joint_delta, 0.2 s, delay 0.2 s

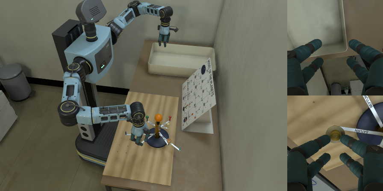R joints 91 70 -95 101 86 -83 -38, 485 -359 134, 8 -3 -100, 35 94 0, 15, tips 19 -15 131, 19 16 131, -19 16 131, -19 -16 131. L joints 146 81 -128 114 104 -103 122, 387 370 272, 0 0 -100, 0 -100 0, 43, tips 19 30 131, 19 -29 131, -19 -29 131, -19 29 131. Torso joints 667. Base. Camera 738 -1008 1175, -24 66 -71, 94 34 0

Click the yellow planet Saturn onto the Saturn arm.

R495499498499497506501496t500501500i500498500m500499500r500503500 L500500500500500500500501t500500500i500500501m500500501r500500501 B500500500
